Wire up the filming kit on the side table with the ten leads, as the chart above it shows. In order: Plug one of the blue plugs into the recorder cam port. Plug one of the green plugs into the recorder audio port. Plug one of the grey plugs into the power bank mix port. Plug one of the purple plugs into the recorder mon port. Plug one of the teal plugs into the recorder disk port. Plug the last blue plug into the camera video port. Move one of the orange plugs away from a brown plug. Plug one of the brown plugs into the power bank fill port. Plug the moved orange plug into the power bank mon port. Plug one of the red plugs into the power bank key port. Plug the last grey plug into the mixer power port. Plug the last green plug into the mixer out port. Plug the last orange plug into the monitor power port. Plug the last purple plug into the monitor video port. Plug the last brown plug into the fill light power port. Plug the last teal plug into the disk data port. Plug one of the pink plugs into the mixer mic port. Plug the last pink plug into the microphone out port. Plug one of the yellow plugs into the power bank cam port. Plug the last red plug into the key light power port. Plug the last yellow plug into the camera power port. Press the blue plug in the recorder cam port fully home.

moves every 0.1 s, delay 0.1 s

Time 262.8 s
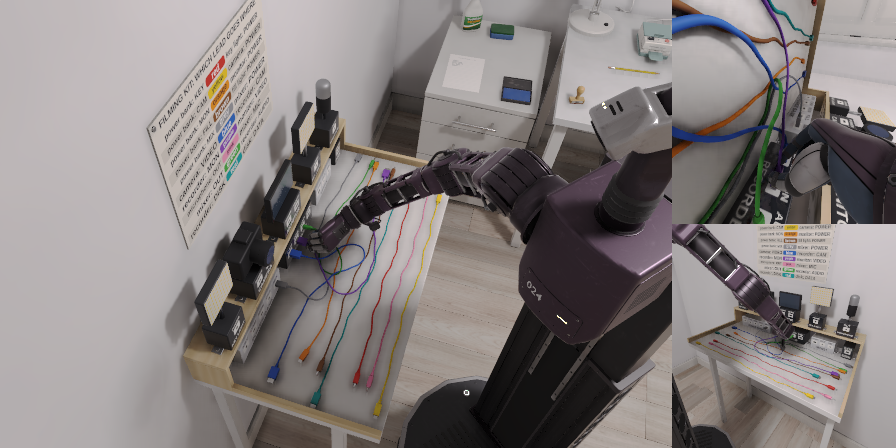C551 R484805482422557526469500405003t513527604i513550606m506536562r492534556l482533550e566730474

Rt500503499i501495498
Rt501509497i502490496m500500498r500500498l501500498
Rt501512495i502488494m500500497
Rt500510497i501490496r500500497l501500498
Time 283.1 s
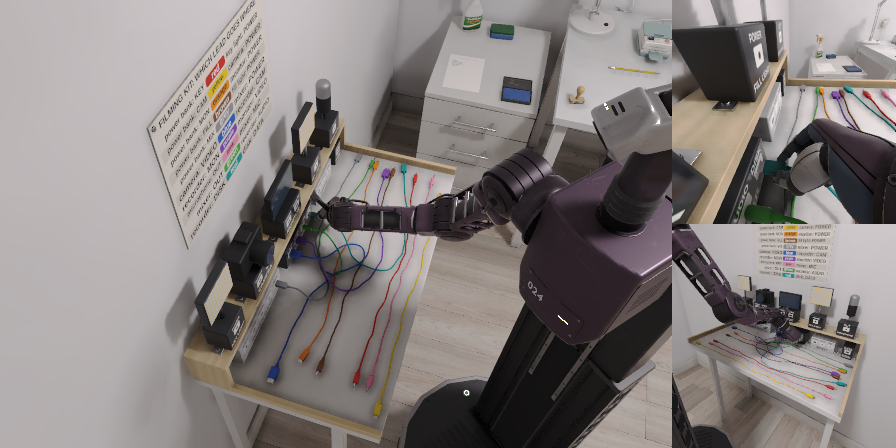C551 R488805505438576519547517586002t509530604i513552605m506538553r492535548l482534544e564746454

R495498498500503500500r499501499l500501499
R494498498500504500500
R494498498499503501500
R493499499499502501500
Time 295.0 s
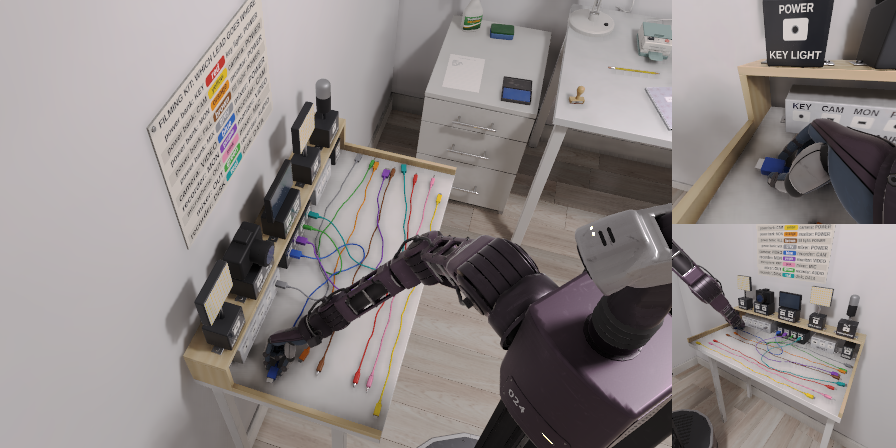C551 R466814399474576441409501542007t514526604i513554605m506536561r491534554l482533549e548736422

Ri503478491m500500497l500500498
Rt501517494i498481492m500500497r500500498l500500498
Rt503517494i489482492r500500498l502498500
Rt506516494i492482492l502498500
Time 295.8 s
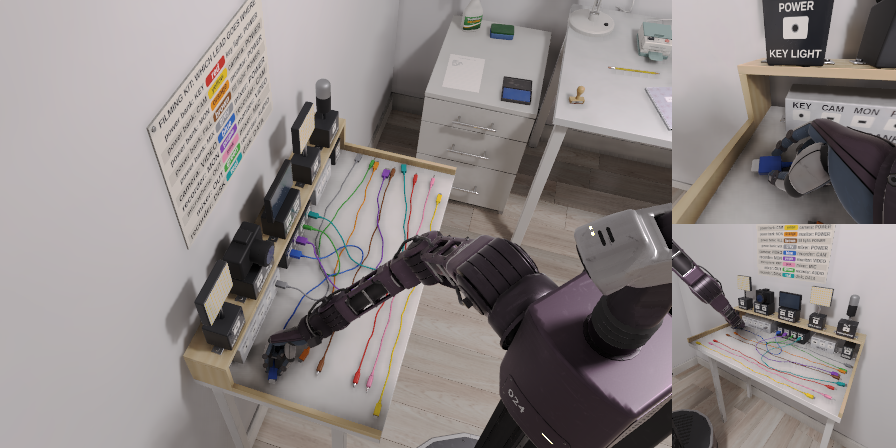C551 R466813399474576441409501542004t512527604i525551605m506536557r492533551l483531548e548736422

hold
hold
hold
hold
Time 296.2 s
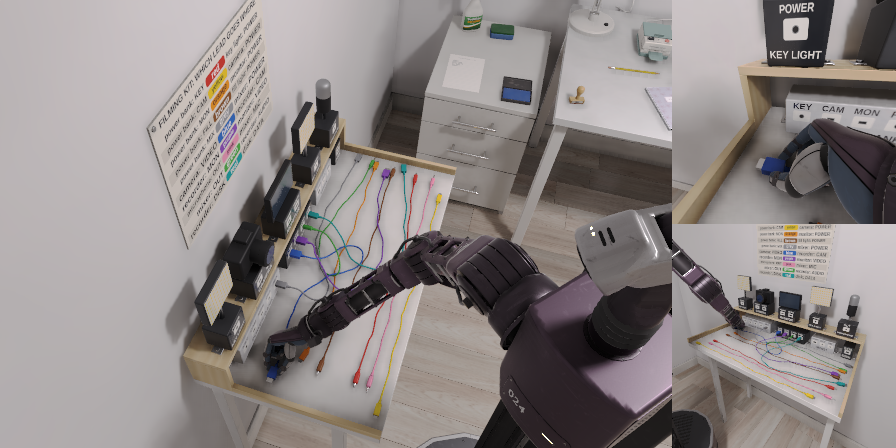C551 R466813399474576441409501542005t512527604i513554605m506536557r492533551l484531548e548736422

R500497500
R501492500
R502481503500504501500
R504473508500510500500
R508468515500519500500
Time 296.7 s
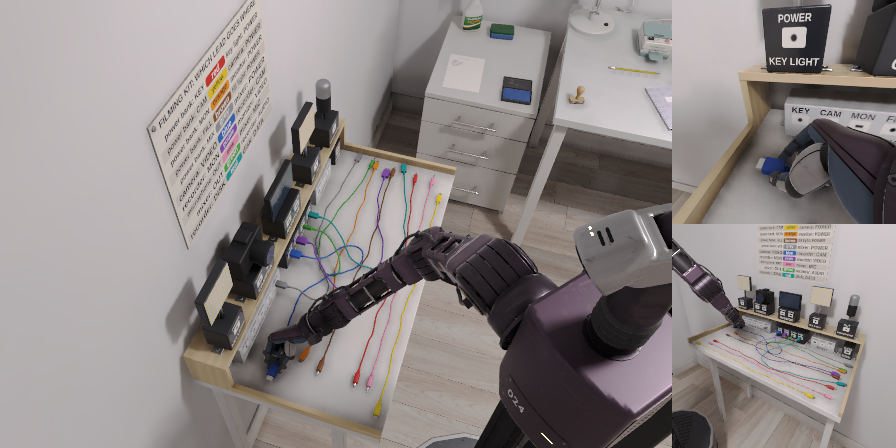C551 R467809401471576442411501545006t512527604i513554605m506536557r492533551l484531548e553733425

R511468521500527500500e542504498
R513470525500532500500e543512487
R512473525501534500500e536516478
R512478524501534500500e528520471
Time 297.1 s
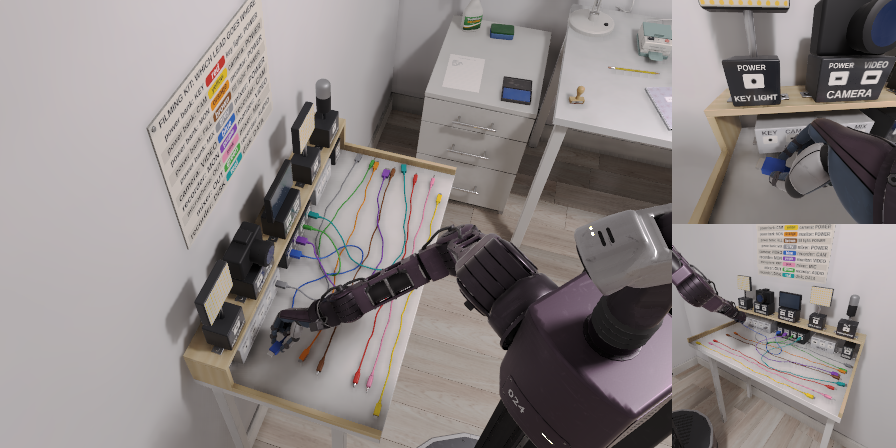C551 R471796410453577456434502575006t512527604i513554605m506536557r492533551l484531548e569736422

R512480524500535501500e519521467
R511483524500534501500
R511484524500534500500
R511483525500535500500
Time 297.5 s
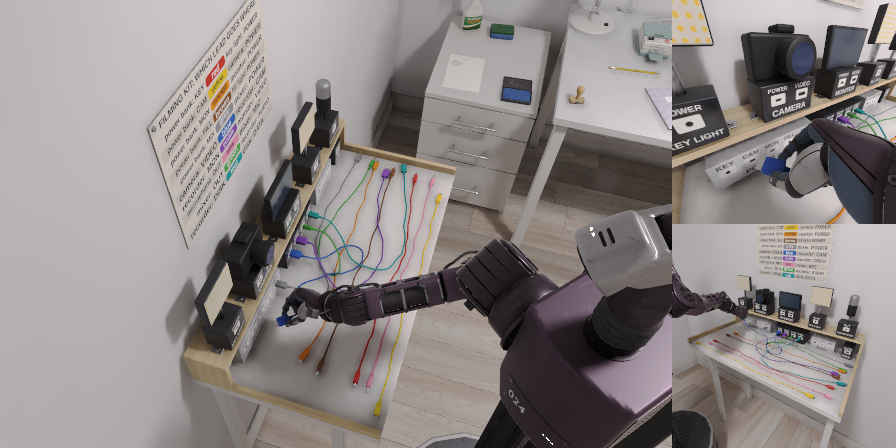C551 R474789420439576480470501595006t512527604i513554605m506536557r492533551l484531548e575742413

R510481526500535500500e486516473
R510479528500534500500e480512481
R508477530501532500500e474510485
R498481528501525500500e467510483
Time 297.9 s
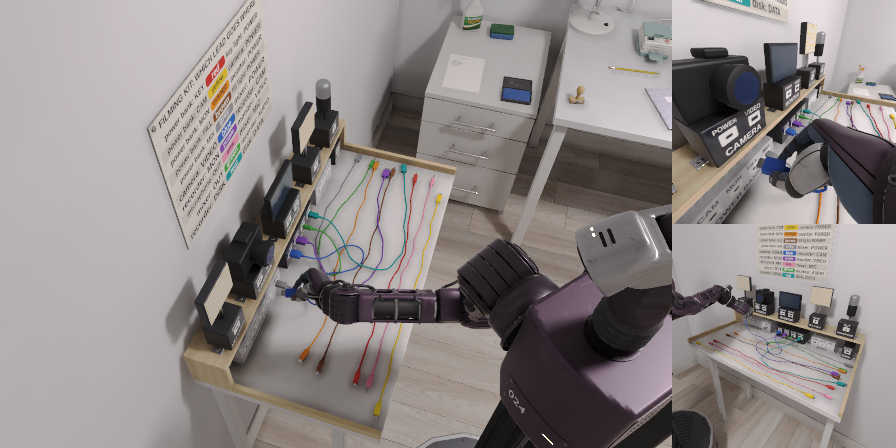C551 R479780434437577513522502597005t512527604i513554605m506536557r492533551l484531548e568749400

R488487523500517500500e462509481
R485495514500509499500e468506484
R488499506e480503490
Re491501495
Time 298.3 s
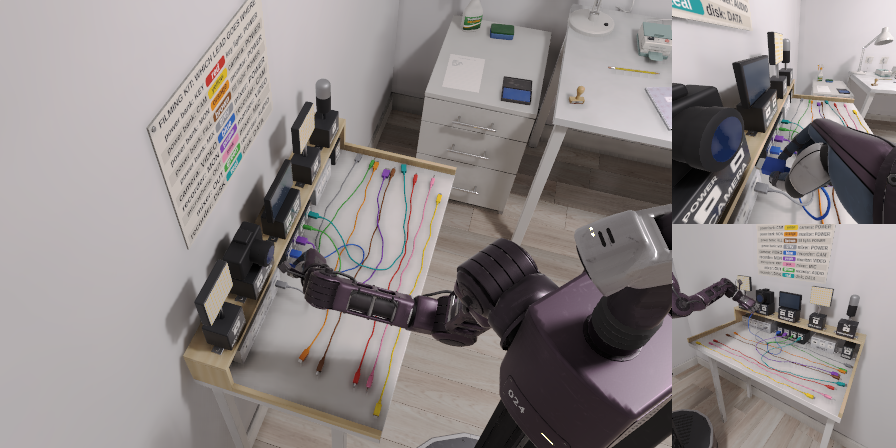C551 R476776443442577526542501591005t512527604i513554605m506536557r492533551l484531548e556752394

hold
hold
hold
hold
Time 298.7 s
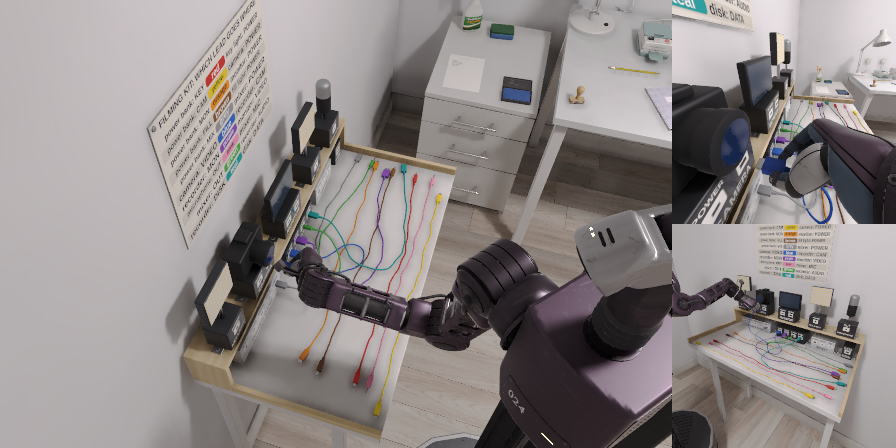C551 R475775443442577526542501591005t512527604i513554605m506536557r492533551l484531548e556752394

R495501501498497502500
R491501503497495503500
R491501503497496503500
R494500502e494500498
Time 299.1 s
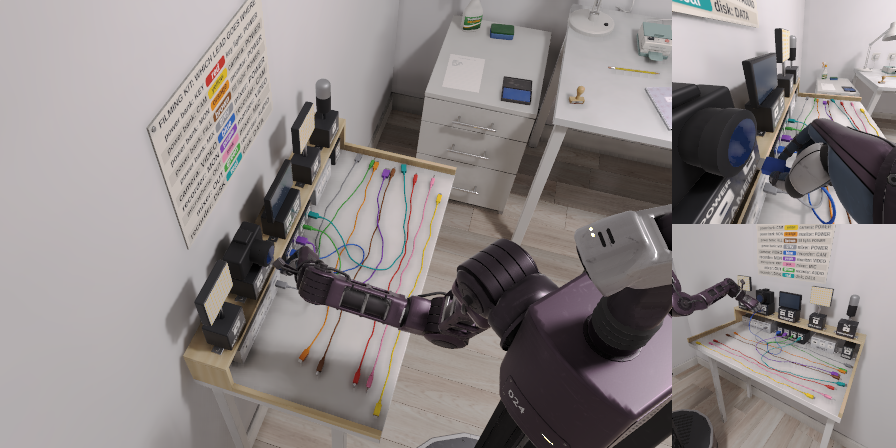C551 R472776444438576521538505592005t512527604i513554605m506536557r492533551l484531548e555752395

R496499500e495501495
hold
hold
hold
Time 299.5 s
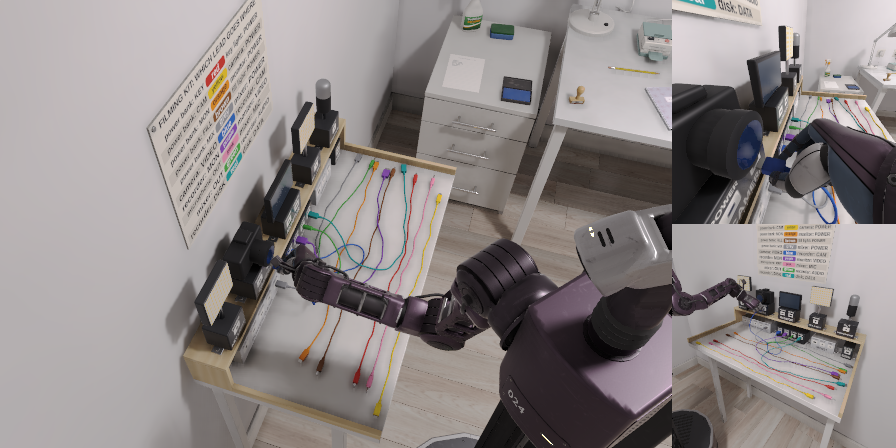C551 R471776444438576521538506592005t512527604i513554605m506536557r492533551l484531548e554752394

hold
R500499499501500500500
R499499499
R497499499
R496499500e494501495
R496499500e493502492
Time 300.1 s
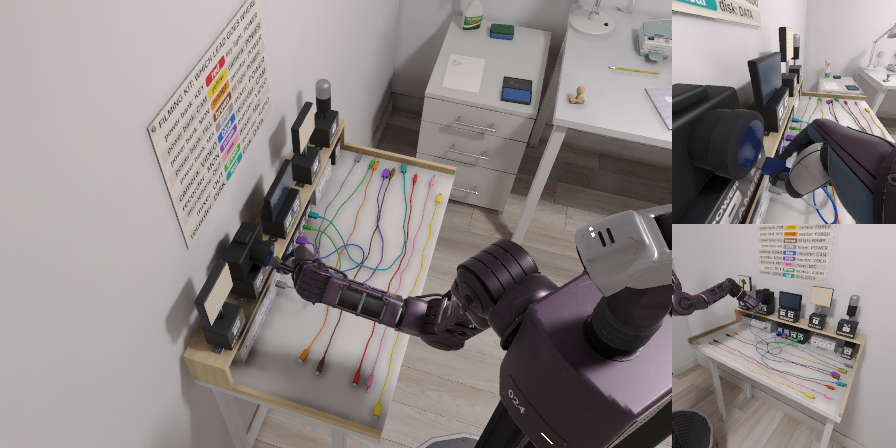C551 R470776445438576521538505593005t512527604i513554605m506536557r492533551l484531548e553752393

R497499500e493502492
Re496501495
R498500499
hold
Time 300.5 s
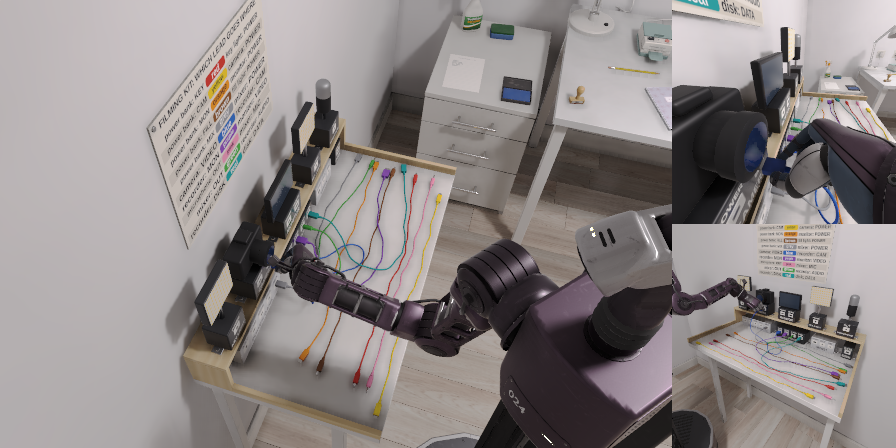C551 R469776445438576521538505592005t512527604i513554605m506536557r492533551l484531548e551753391

hold
hold
Rt502509498i502491497m499500505r500501504l499502502
Rt503519493i503480492m500501502r500501501l499502501
R498499499499500501500t504528488i505472487m500501499r500501499l500501499
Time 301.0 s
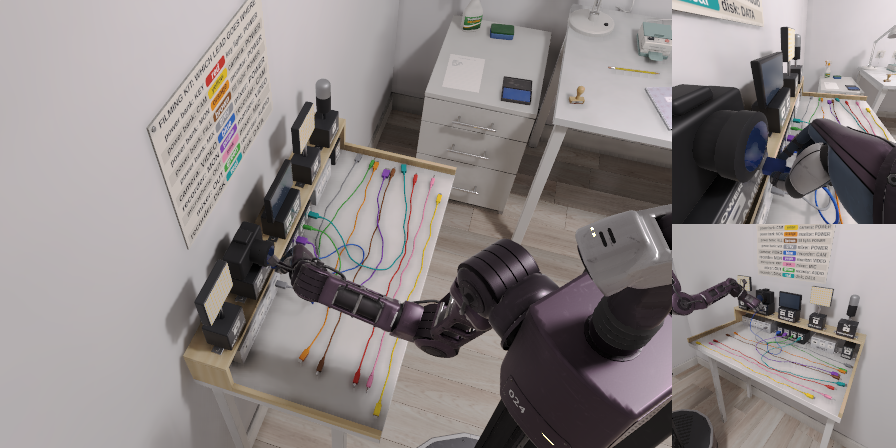C551 R469776445438576521538505592006t512527604i513554605m505536559r492534553l483532549e551753391

R497499499498501501500m500500497
R497499500497502501500m500500497r500500498l501500498
R496500500497502501500m500500497r500500498l501500498
R495500499497502501500t505526488r500500498
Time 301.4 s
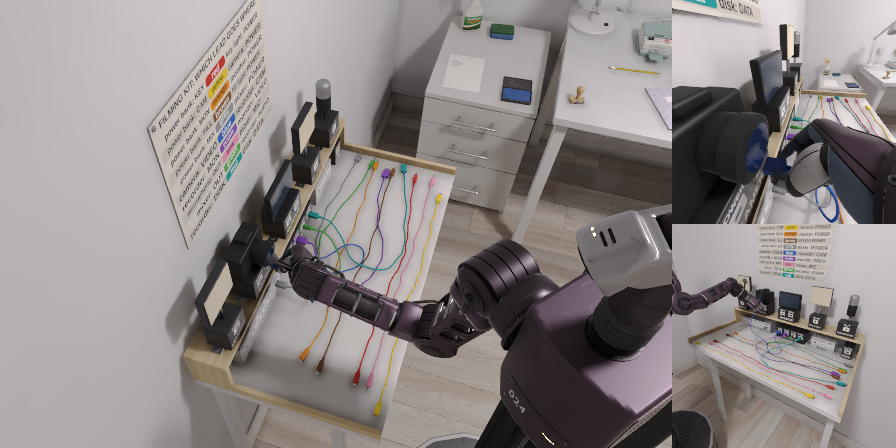C551 R469776445438576520539508591005t510528604i514554605m506537556r492534551l483532547e550752391

R495499499497501501500t506526488i504471486m500500498r500500498l500500498
hold
R496499498500500501500
R496500498t508526488m500501499r500501498l500501499
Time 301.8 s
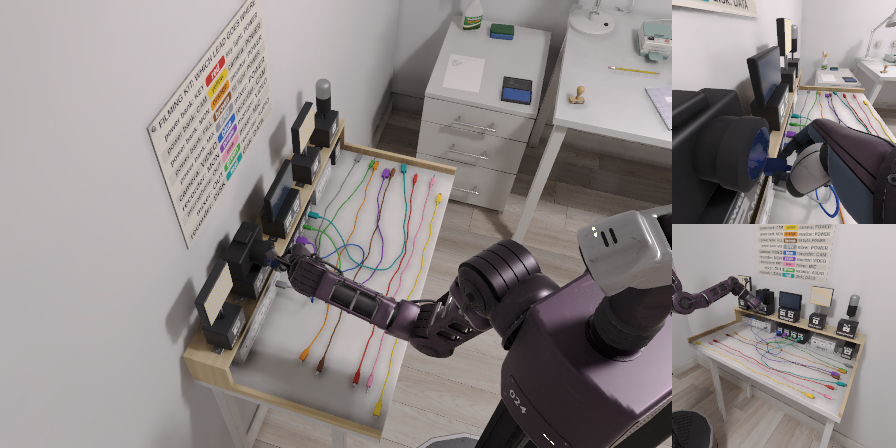C551 R469776445438576519541511591004t509529604i514554605m506537554r492534549l483532545e549752391

hold
hold
R495500498499500501500t508527487i505470486r499501499l500501499
R494501498498502501500
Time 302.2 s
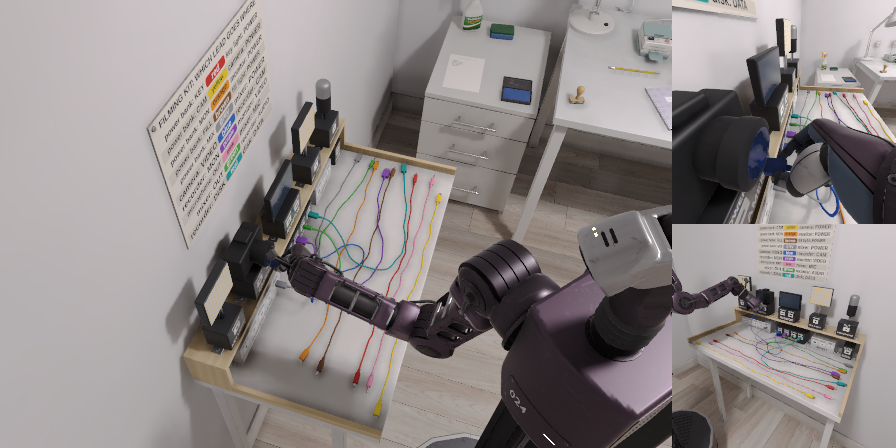C551 R469776445437576519541511590005t510529604i514554605m506538553r492535547l482533544e548752390

R494500498497502501500
R493500499497502502500e490500494
R492500499498502502500e489500491
R492500499498501501500e489500492
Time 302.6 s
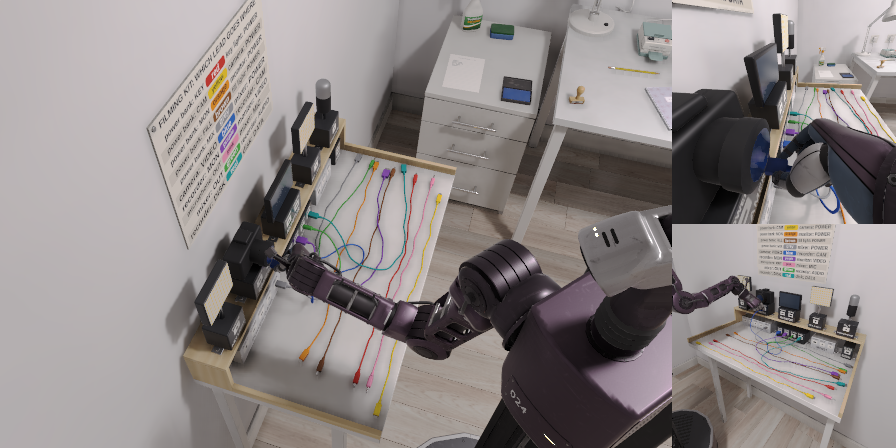C551 R468776445437575518544516588005t509529603i512555605m506538553r491536547l482534543e546752388

Re492499496
R493501499
Rt511526488i506470486l500501499
R494501499500500501500
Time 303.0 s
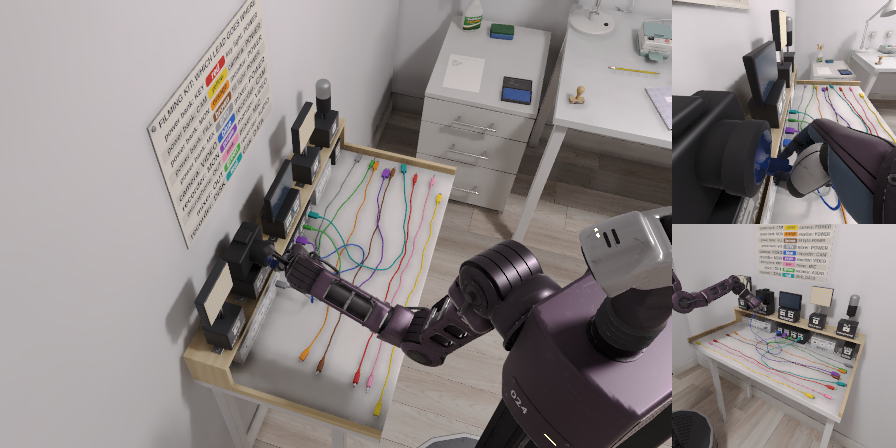C551 R468776445437576518545517588004t508530603i512555605m506538553r491536547l482534543e544752387

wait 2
R493500499t512529485i507467483
Ri507466482
R493500499500500501500t513530484
R492500499500501501500i507467483
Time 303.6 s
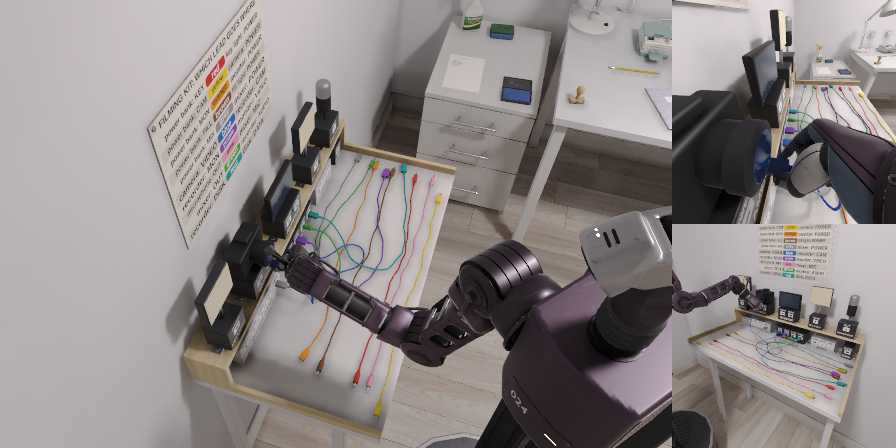C551 R468776445437576518545517588004t508530603i513555605m506538553r491536547l481535542e544752387

R492501499501502500500
R491500499
R490500499500501501500
R490500500500501501500
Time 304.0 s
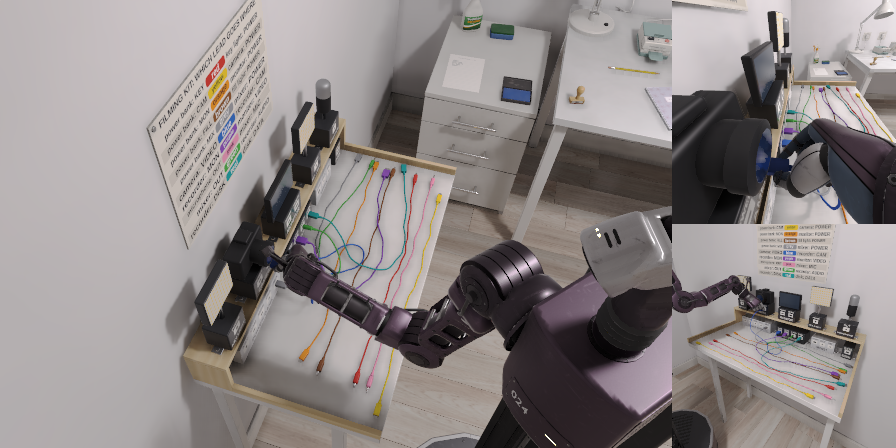C551 R468776445438576520548516586004t508530603i512555605m506538553r491536547l481535542e543752386

Rt508529485i507466482
hold
hold
hold
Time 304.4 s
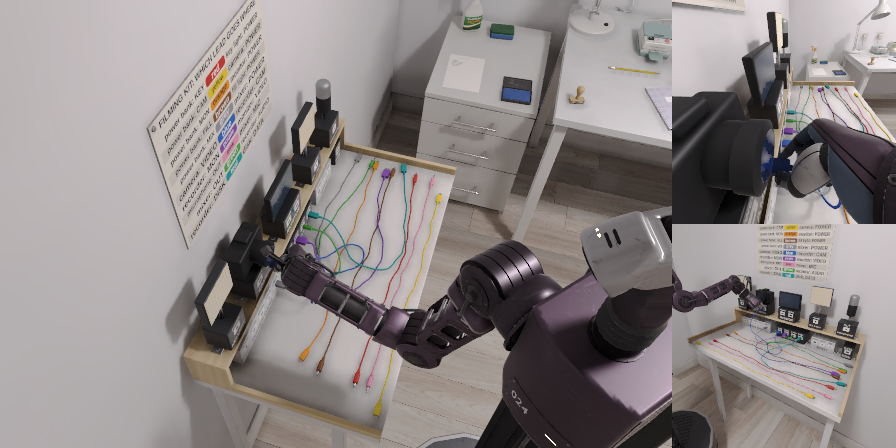C551 R467776445438576521549516586003t506531602i512555605m506538553r491536547l481535542e542752386

hold
R496500498
R499501498
R501501499t512529485
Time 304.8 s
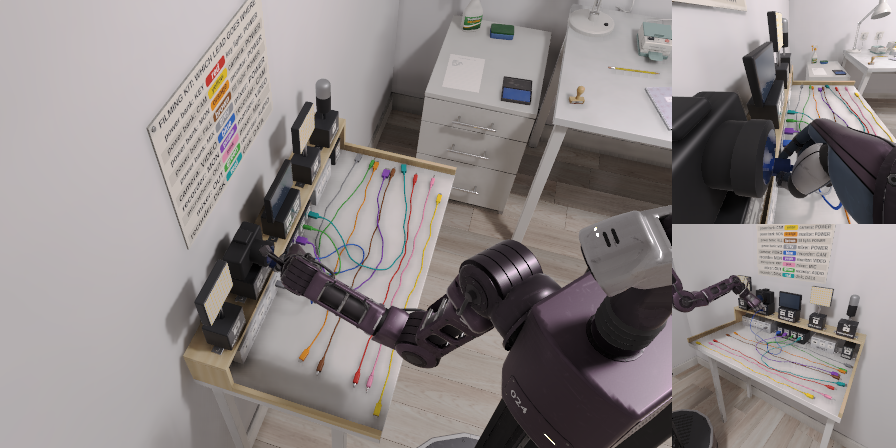C551 R467776445438576521549516586003t506531602i513555605m506538553r491536547l481535542e543752386

R502501499500500500500
R502500499
hold
Rt510527487i505469485
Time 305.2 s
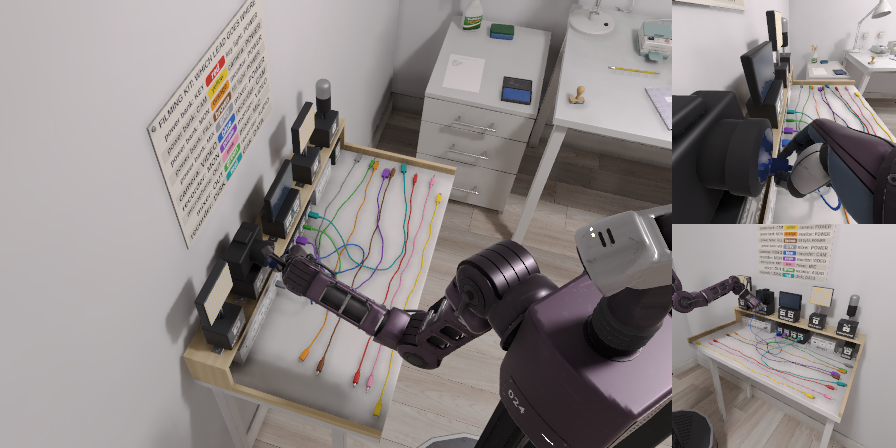C551 R468776445438576521549516586004t507530603i513555605m506538553r491536547l481535542e543752385

Rt508520492i503477491m500500499r500501500
Rt508513496i502484495
hold
Rt505511497i500487496
Rt501505499i500496499
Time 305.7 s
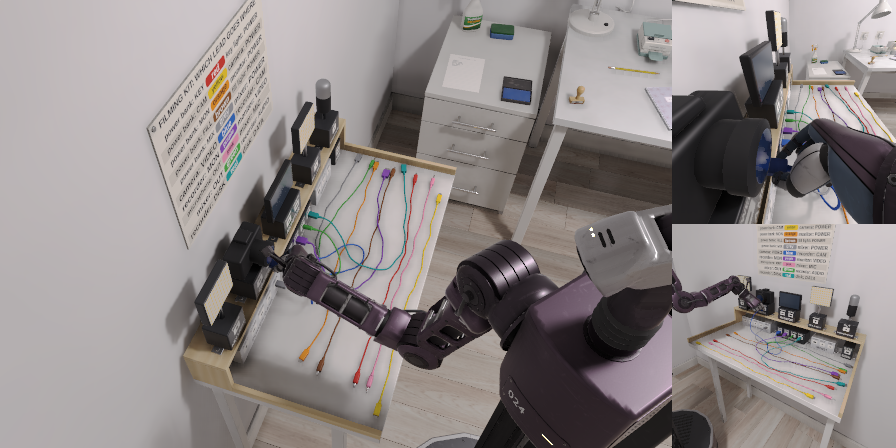C551 R468776445438576521549516586006t509528604i514555606m506538552r491537547l481535542e544752385

Rt500500499i501501500
R500500499t500498499i501504500
Rt500497499i501505500
hold
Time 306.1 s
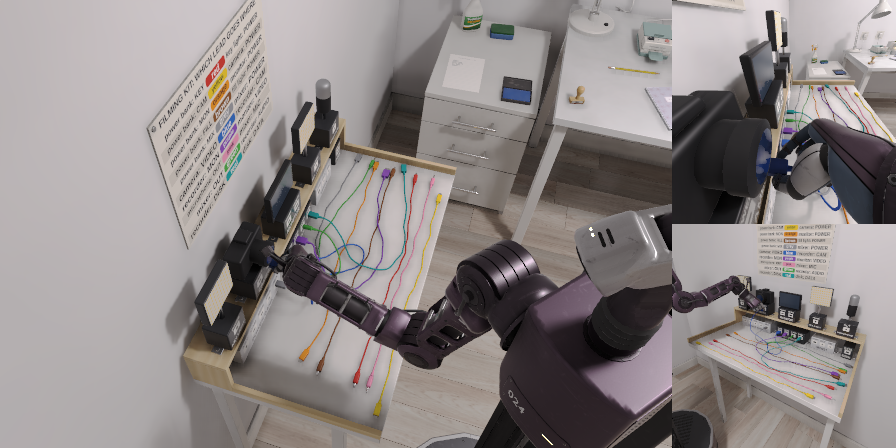C551 R468776445438576521549516586010t508526603i515558606m506538552r491537547l481535542e544752385

Rt500497500i500500501m500500501r500499500
Rt503496501i499498500m500499505r500498503l500500502
R501499499501499500500i498498499m500500506r500498505l500499503
R503500498503496499500t503498501i498499499m500500506r500499504l501498505
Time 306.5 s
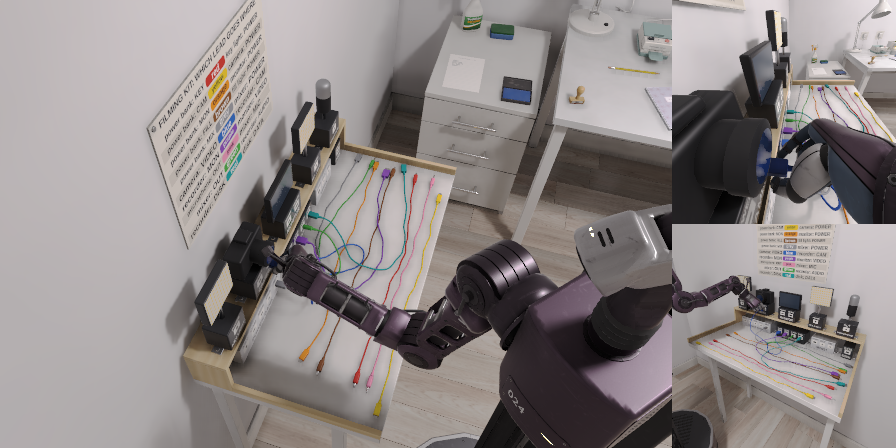C551 R468776445438576521548516586013t510522604i514558606m506537556r491535549l481535544e544753386

R506501498505493497500t502499501m500500505r501498503l501499503
R508502497506491497500m500499504r500499504l501498503
R508501497507490497500m500500502
R508501497507490497500t501500500m500500501r500501503l500499502
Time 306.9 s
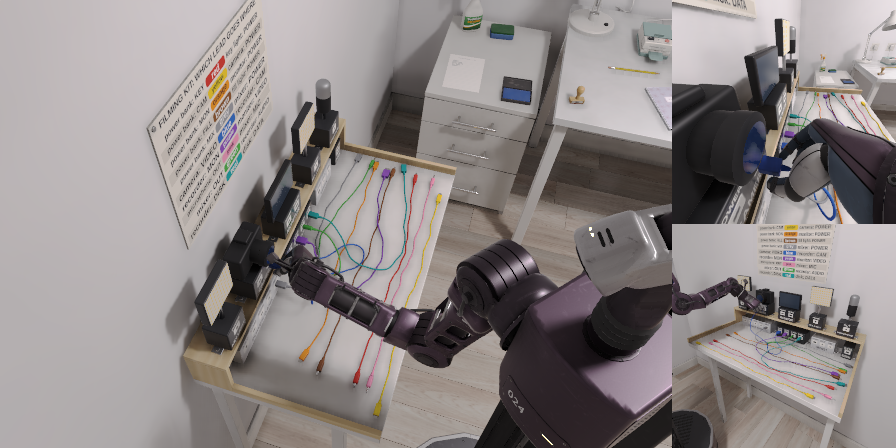C551 R470777445439576520538507592014t512521604i513558605m506536561r492533554l482532548e550753387

R507501498506491497500
R504501498504494499500l500501501
hold
hold
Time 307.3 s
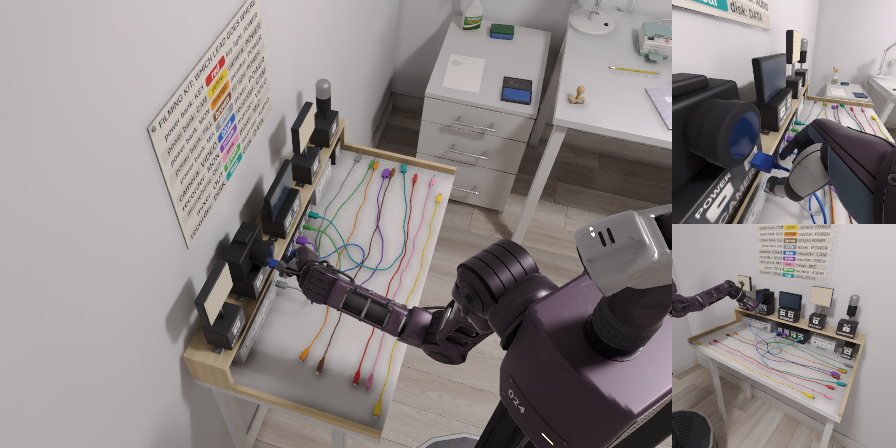C551 R472777444439577519530500595014t513521604i513558605m506536562r492534556l482533550e555754388

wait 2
R500499500t500505500i500496500
R499498500
Ri500495500
Rt500504500i500495500
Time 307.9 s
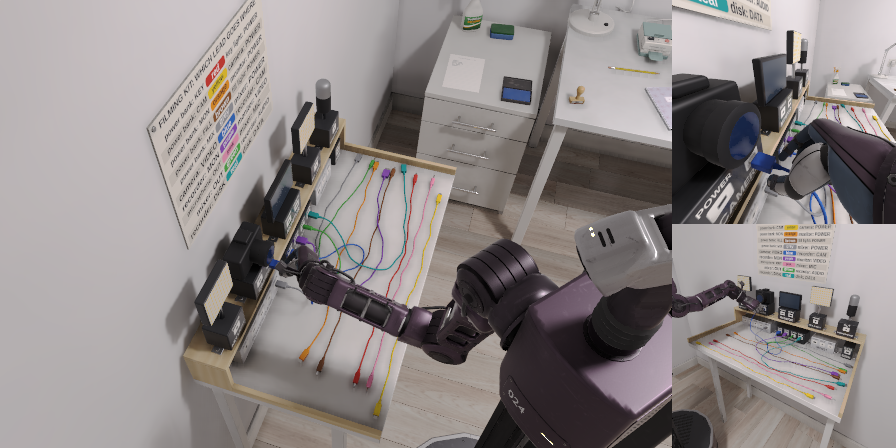C551 R472777445438576519530500595008t513525604i513555605m506536562r492534556l482533550e555754388

Rt500504500i500495500
Rt500504500i501495500
Rt500504500i500499500
Rt500505500
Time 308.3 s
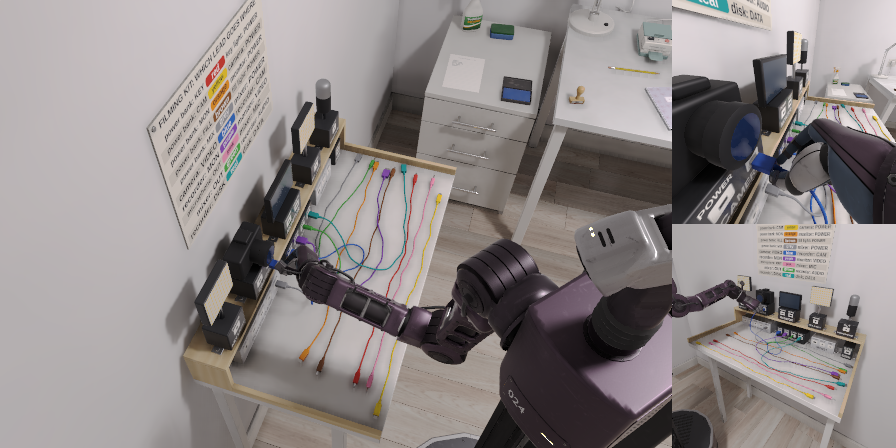C551 R472777445439576519530500595002t512529605i513550606m506537562r492534556l482533550e555754388

Rt500501500i500498500
Rt501507497i502490497r500500499
Rt501510496i502486495m500500497r500500497l501500498
hold
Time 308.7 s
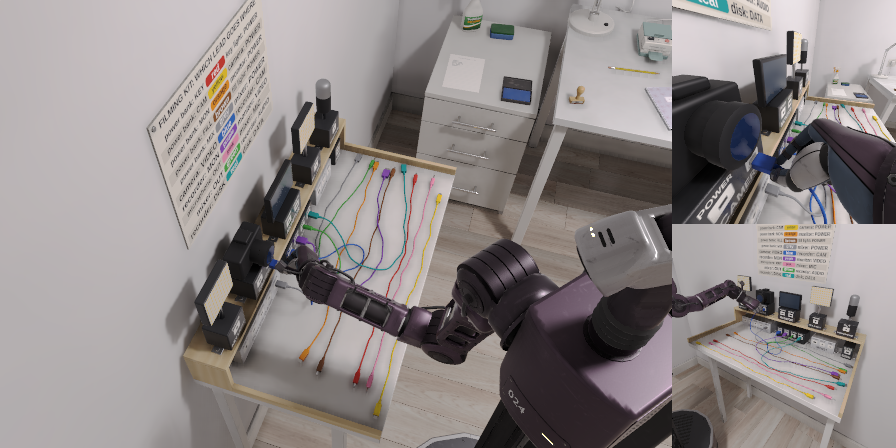C551 R472777444439576519530500595000t512531604i513548605m506537562r492534555l482533550e555754388

Rt501510497
Ri502489496m500500497r500500498l500500498
Rr500500498
Rm500500497r500500498l500500498
hold
Ri502488496m500500498r500500498l500501498
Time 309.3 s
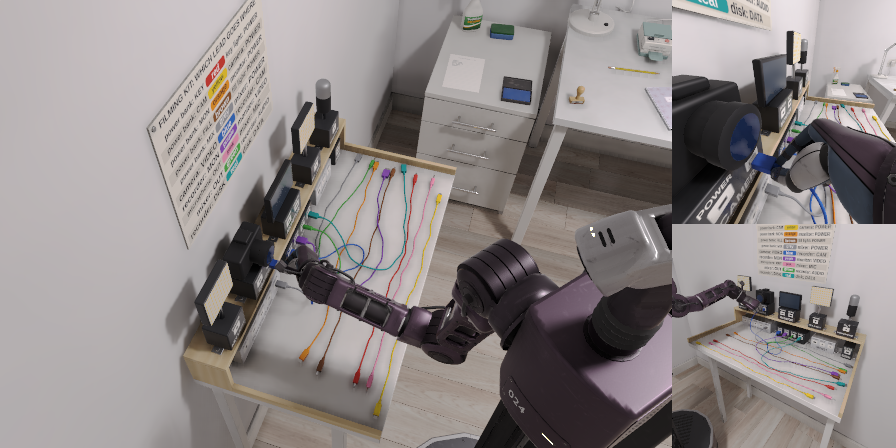C551 R472777445439576519530500595000t512532604i513548605m506537556r492534551l482533546e555754388

Rm500500498r500500498l501499500
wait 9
R499500499499505500500
R497499499497509501500
R496499499497510501500e483499496
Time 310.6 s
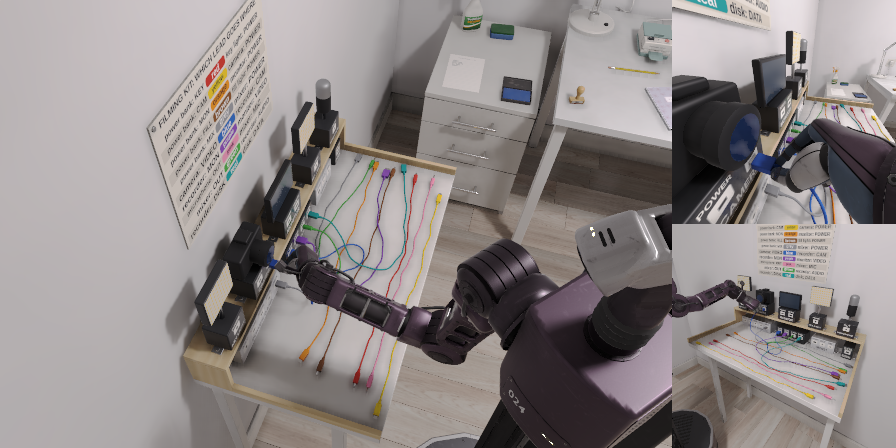C551 R472777445439577521535501594000t512532604i513548606m506537554r492534549l483532545e552754387

R494499499497510501500
R493498500497509501500
R493498500498507501500
R493499500
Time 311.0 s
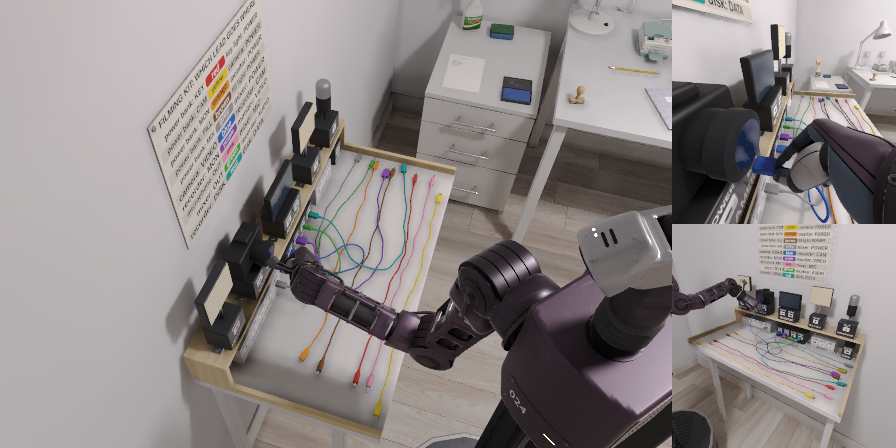C551 R471776445442577525547506588000t509532604i513548606m506537554r492534549l483532545e546753385

hold
R494500500500500501500t506508498
R496499499
hold
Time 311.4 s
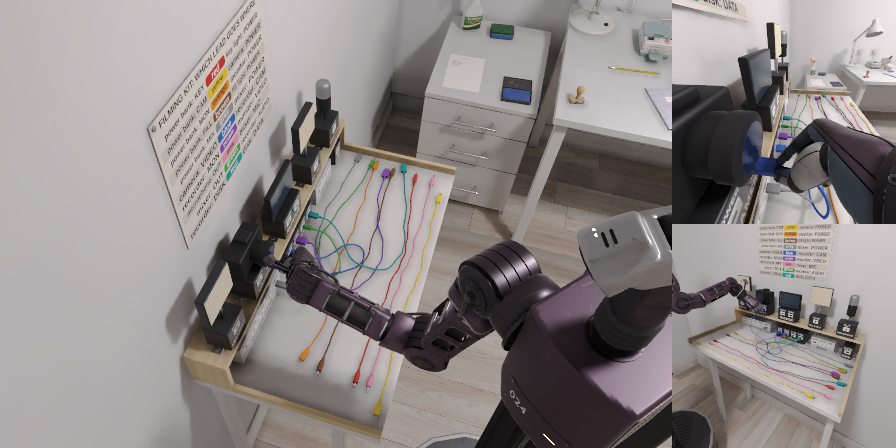C551 R470777445442577526549507587000t509532604i513548606m506537554r492534549l483532545e546753384

hold
hold
R496499500498502501500
R495499501496504502500
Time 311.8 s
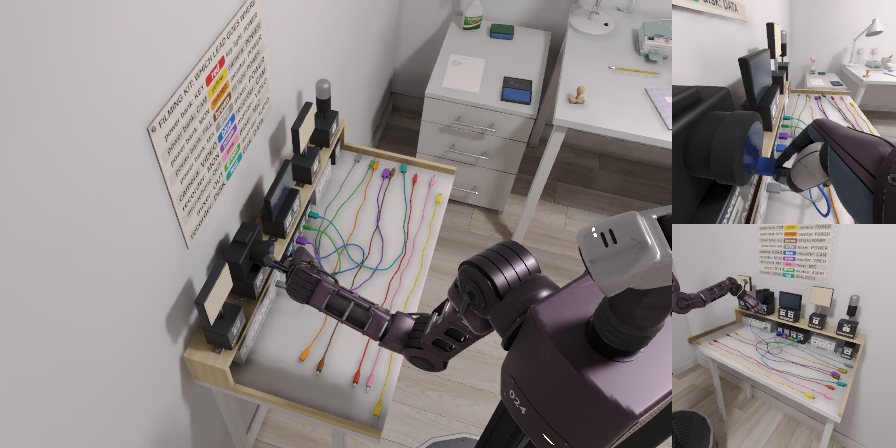C551 R470776445442577526549507587000t509532604i513548606m506537554r492534549l483532545e545753384

R494499501495504502500
R493499501495504502500e486497496
R493499501496502502500
hold
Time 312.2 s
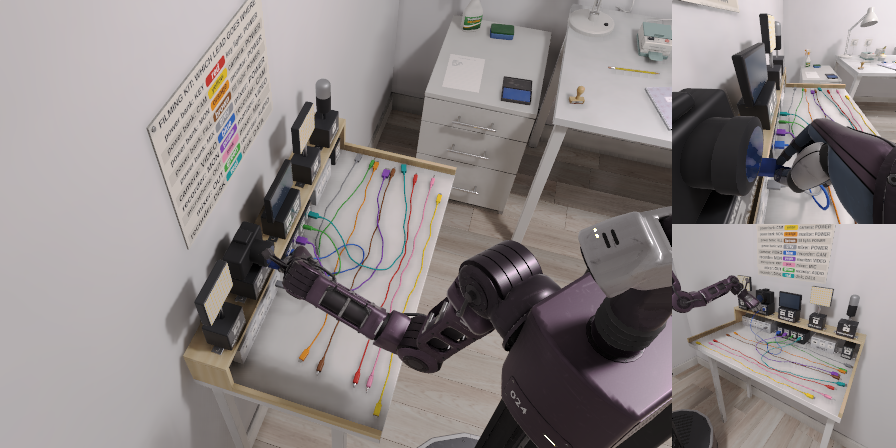C551 R470776445442578524554514583000t508533604i513548606m506537554r492534549l483532545e541752383

R493499500500500501500
hold
hold
R495500500t505506499i502491497
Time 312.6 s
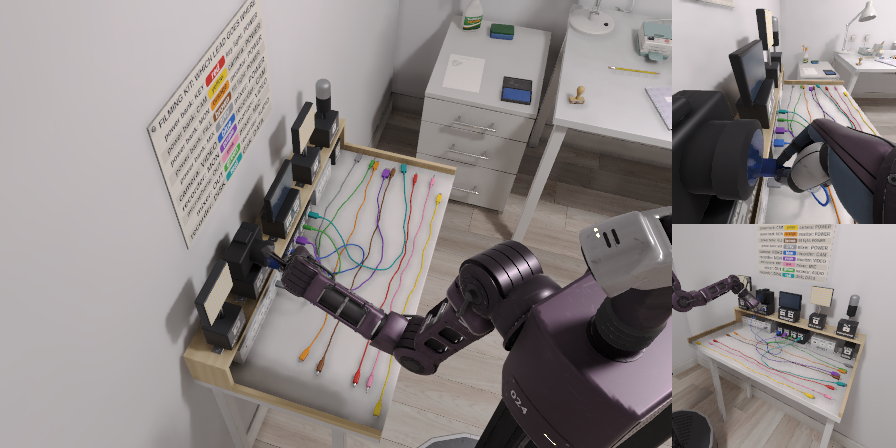C551 R470776445442578524554515582000t508533604i513548606m506537554r492534549l483532545e541752383

R497500499t502502500i501497499e497500494
R499500499500500500500t500499500i500501500
R501500498t500496500i500503500
R503498497t500494500i499505500
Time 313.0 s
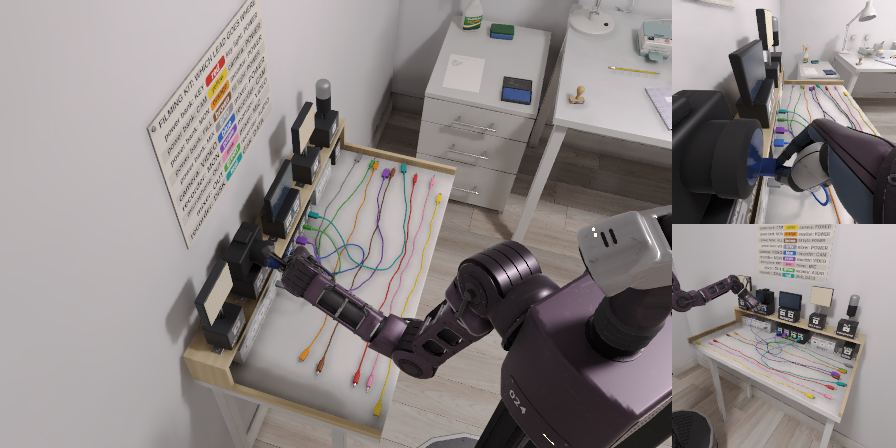C551 R470776445442578524554515582000t507533603i513550606m506537554r492534549l483532545e541752381

R507495496t503488501i499509500m500500504r500500502l500500502
R515489494500499500500t504491501i499507500l500500503
R522485492501496500500t504495501i500503500r499501504l500500502
R527491490502486500500m499500502r500500503l500500501
